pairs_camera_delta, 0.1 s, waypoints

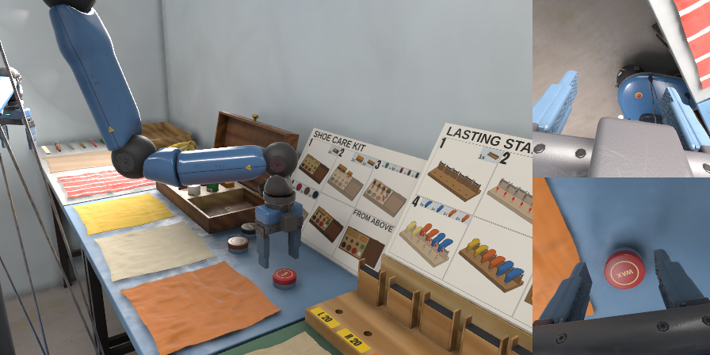R 28 176 1029, 0 95 31, 84 -17 52, 70. L -844 -113 1578, 0 95 31, 98 6 -20, 94. Base. Camera 548, 0 -95 -31

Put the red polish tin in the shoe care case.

R: position x=+7 y=+12 z=-8 rotation rx=-0.1 ry=+0.1 rz=-0.3 | L: position x=+0 y=+0 z=+0 | base forward=+0 left=+0 turn_left=+0.0
